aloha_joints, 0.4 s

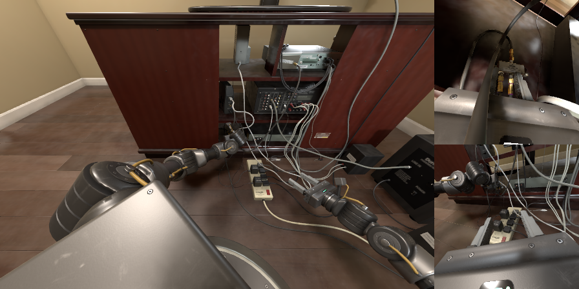R joints 57 21 -78 83 -14 5 -123, 613 73 97, 32 92 -24, 94 -33 0, 60. L joints 39 31 -38 69 22 -72 64, 702 522 24, 49 64 -60, 84 -53 12, 33. Torso joints 30. Head 45 41. Camera 109 59 616, 53 53 -66, 70 -71 0
[0.678, 0.546, -0.660, 1.198, 0.383, -1.263, 1.113, 0.30, 0.989, 0.373, -1.356, 1.446, -0.242, 0.083, -2.148, 0.54, 0.030, 0.780, 0.722]

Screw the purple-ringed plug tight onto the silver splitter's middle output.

[0.679, 0.554, -0.649, 1.234, 0.381, -1.310, 1.099, 0.33, 0.990, 0.374, -1.356, 1.447, -0.242, 0.082, -2.147, 0.54, 0.030, 0.782, 0.721]
